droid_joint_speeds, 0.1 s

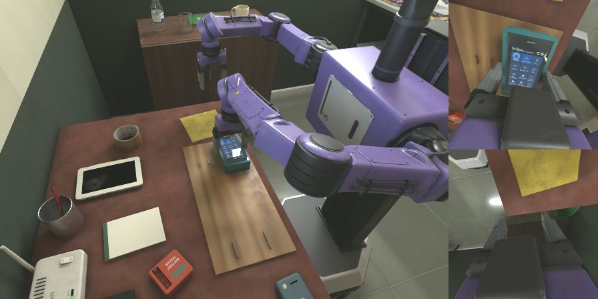R joints 101 86 92 116 -37 -128 -19, 411 -396 107, -2 -1 -100, 100 8 -2, 75. L joints 105 2 79 90 -46 -96 28, 413 -99 50, 1 0 -100, -100 -8 -1, 83. Torso joints 571. Base. Camera 577 484 643, -17 -69 -71, -97 23 1

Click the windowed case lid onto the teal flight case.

[0.00, -0.01, 0.00, -0.01, 0.00, 0.00, 0.00, 0.21, -0.01, 0.00, -0.01, -0.01, -0.01, 0.01, -0.01, 0.01, 0.000, 0.000, 0.000, 0.00]
